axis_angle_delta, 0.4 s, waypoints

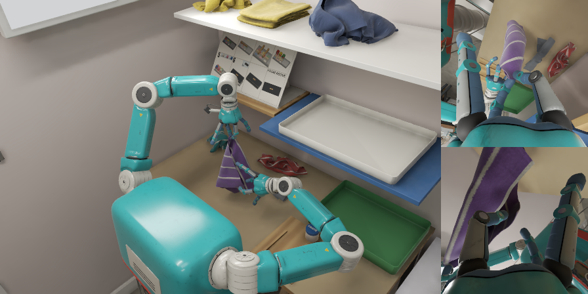R 390 47 182, -16 90 -40, -99 -17 1, 34, tips 0 -24 123, 92 0 113, 0 24 123, -96 0 109. L 411 124 370, -1 -1 -100, 26 97 -1, 0, tips 0 6 122, 83 0 119, 0 -7 121, -75 0 122. Base. Camera -340 -722 1153, 51 62 -59, 73 -68 -8

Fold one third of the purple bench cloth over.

right position: -0.3 1.8 -0.8; rotation: 0.08 0.57 0.82 0.1; gripper: 3.4; thumb: 0.0 0.0 0.0; index: 0.4 0.0 -0.4; middle: 0.0 0.0 0.0; ring: 0.0 0.0 0.0
left position: 0.0 0.0 0.0; thumb: 0.0 -1.5 -1.0; index: 0.2 0.0 -0.2; middle: 0.0 1.9 -1.3; ring: 0.0 0.0 0.0
